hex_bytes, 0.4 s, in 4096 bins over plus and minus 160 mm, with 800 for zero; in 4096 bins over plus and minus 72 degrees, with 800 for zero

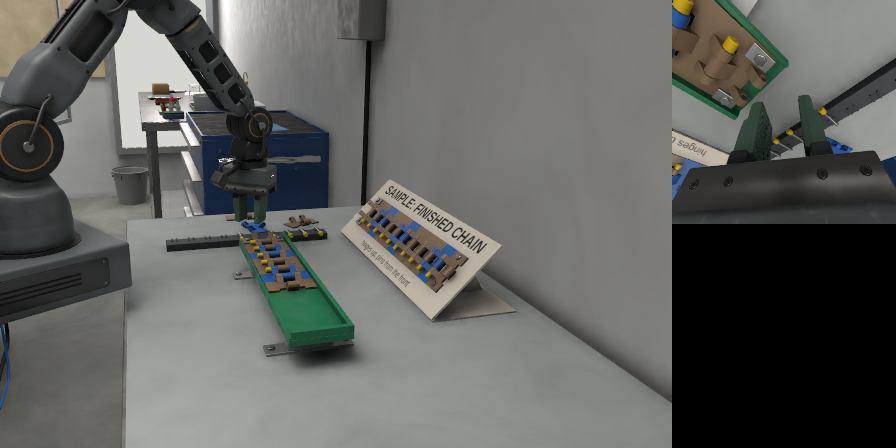R -167 363 1238, 0 100 0, -96 0 30, 30. Base. Camera 459, 1 29 96, 100 -2 0

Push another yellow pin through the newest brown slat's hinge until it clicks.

5AE98F9AF8007FF4C2AD0800800800
